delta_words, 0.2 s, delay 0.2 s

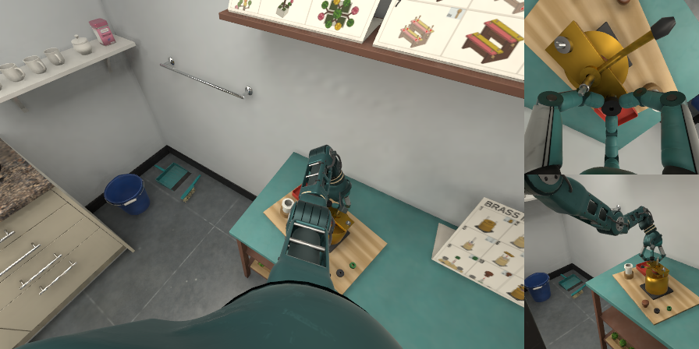R 248 746 443, 0 100 0, -90 0 44, 25, tips 0 -21 135, 18 10 135, -17 10 134. Base. Camera 918, 0 78 62, 100 0 0

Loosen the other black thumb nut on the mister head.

R left 1 near 1 ccw 34 tipleft 1 close 17t500512493i486492490m514492491
